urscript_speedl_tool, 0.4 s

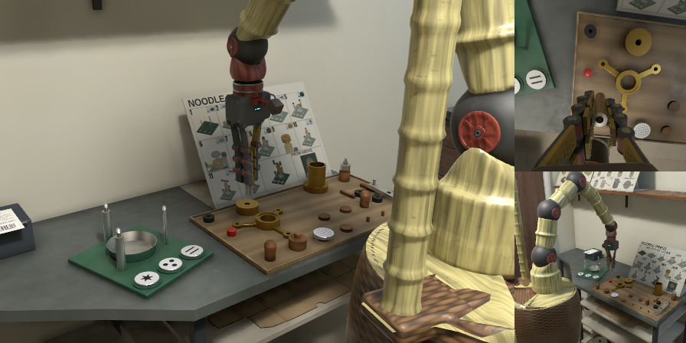R -14 412 1074, 1 100 0, 69 -1 72, 16. Base. Camera 1372, 0 35 94, 100 -1 0

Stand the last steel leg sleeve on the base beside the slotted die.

speedl(in_tool([0.134, -0.248, -0.020, 0.01, 0.00, 0.02]), a=5)
rq_move(255)
set_base([0.000, 0.000, 0.000])
